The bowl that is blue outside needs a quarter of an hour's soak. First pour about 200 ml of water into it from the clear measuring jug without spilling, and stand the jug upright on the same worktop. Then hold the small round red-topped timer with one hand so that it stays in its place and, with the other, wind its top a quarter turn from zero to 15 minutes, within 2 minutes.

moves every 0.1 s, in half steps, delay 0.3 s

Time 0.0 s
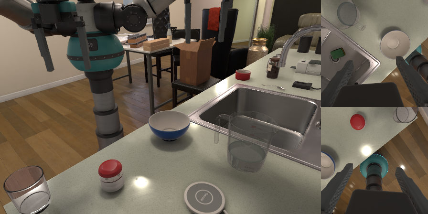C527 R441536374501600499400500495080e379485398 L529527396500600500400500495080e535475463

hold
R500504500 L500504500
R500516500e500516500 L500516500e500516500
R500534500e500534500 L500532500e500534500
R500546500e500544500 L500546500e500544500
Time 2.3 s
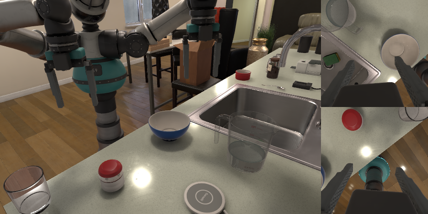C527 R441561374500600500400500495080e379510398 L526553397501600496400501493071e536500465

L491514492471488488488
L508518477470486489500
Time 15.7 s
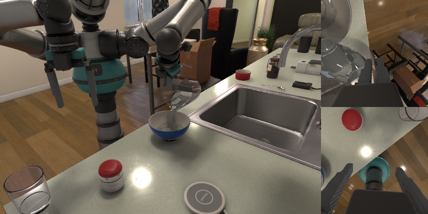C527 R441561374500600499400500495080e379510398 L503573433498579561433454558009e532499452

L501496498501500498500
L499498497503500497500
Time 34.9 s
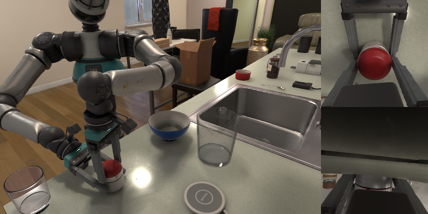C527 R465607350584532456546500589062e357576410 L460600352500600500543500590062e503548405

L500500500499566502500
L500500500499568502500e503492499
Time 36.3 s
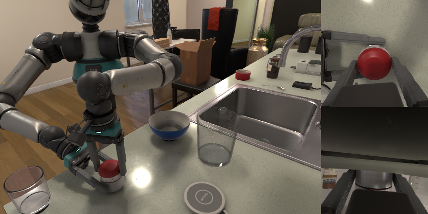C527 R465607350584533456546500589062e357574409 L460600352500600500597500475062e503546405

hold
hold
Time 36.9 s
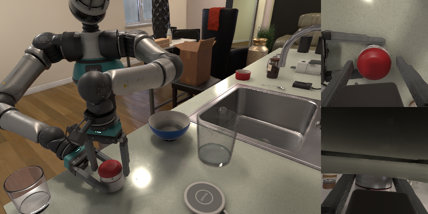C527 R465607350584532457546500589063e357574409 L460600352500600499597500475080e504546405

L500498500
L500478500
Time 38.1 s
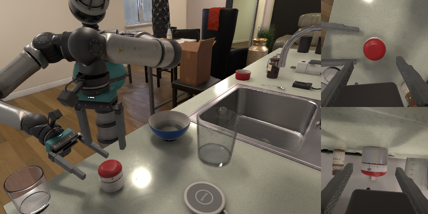C527 R449598358584533456546500589080e340569416 L461579352500600499597500475080e503535404

hold
hold
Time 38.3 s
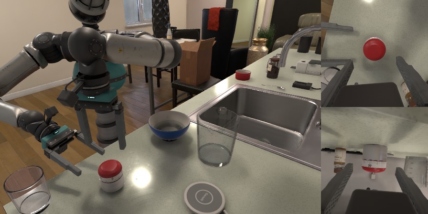C527 R448597359584533457546500589080e339568417 L461579352500600499597500475080e503535404

hold
hold
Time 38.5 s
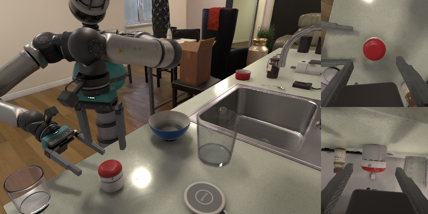C527 R448597359584533457546500589080e339568417 L461579352500600499597500475080e503535404

hold
hold
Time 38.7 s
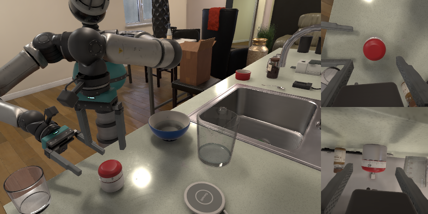C527 R448597359584533457546500589080e339568417 L461579352500600499597500475080e503535404

hold
hold
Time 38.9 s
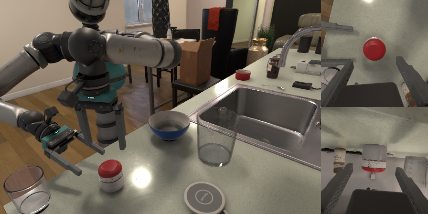C527 R448597359584533457546500589080e339568417 L461579352500600499597500475080e503535404

hold
hold
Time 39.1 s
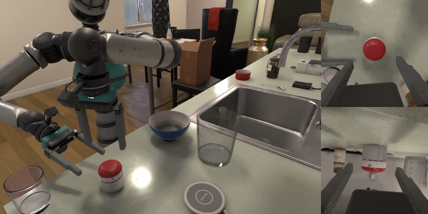C527 R448597359584533457546500589080e339568417 L461579352500600499597500475080e503535404

hold
hold
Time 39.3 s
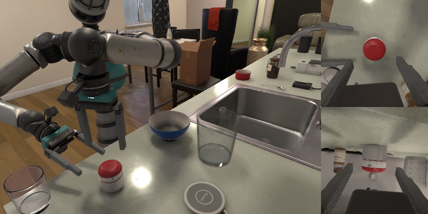C527 R448597359584533457546500589080e339568417 L461579352500600499597500475080e503535404

hold
hold
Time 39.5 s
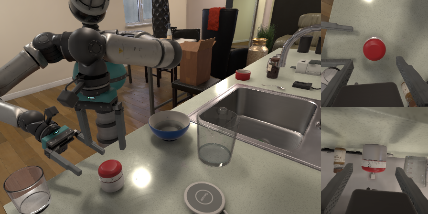C527 R448597359584533457546500589080e339568417 L461579352500600499597500475080e503535404

hold
hold
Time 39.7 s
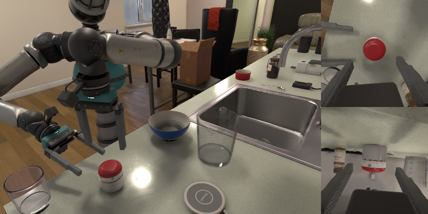C527 R448597359584533457546500589080e339568417 L461579352500600499597500475080e503535404

done
